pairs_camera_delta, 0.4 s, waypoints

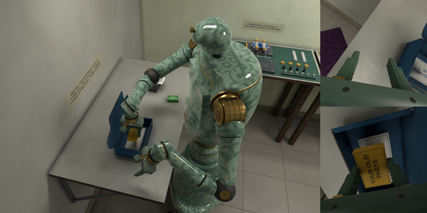R -142 147 1302, 0 70 71, -98 -15 14, 52. L -108 286 1128, -59 51 63, -10 -82 57, 55. Base. Camera 1145, 1 -70 -71

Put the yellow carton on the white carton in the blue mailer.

R: position x=-8 y=+32 z=+37 rotation rx=-0.1 ry=+0.0 rz=+0.0 grip=-2 | L: position x=+0 y=+1 z=+0 | base forward=+0 left=+0 turn_left=+0.0
